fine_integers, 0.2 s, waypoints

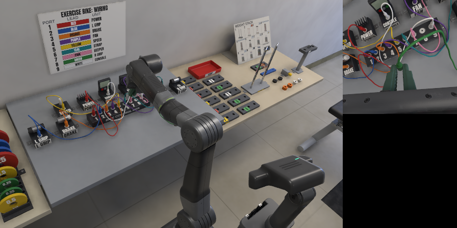R 611 -30 190, 43 8 -90, -29 -93 -23, 10. Base. Camera -215 483 974, 54 -50 -68, -60 -79 12
61123,-3011,18953,-28688,4987,-6342,1044,0,0,0

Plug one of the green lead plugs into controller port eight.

64159,-7565,17228,-29150,3035,-8272,0,-6,0,2
